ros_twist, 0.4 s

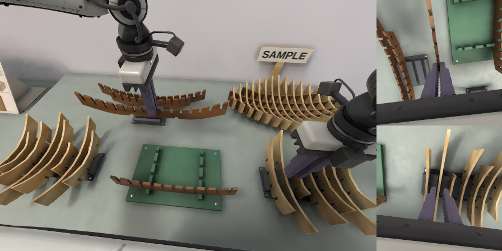R 326 -246 87, 0 0 -100, 0 -100 0, 17. L 460 143 135, 1 0 -100, -100 0 -1, 5. Base. Camera 145 7 466, 62 6 -78, 9 -100 0

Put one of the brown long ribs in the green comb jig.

right_twist: {linear: {x: 0.000, y: 0.000, z: 0.000}, angular: {x: 0.00, y: 0.00, z: 0.00}}
right_gripper: {position: 0.017}
left_twist: {linear: {x: -0.198, y: -0.111, z: 0.000}, angular: {x: 0.00, y: 0.00, z: 0.00}}
left_gripper: {position: 0.000}
cmd_vel: {linear: {x: 0.000, y: 0.000}, angular: {z: 0.000}}
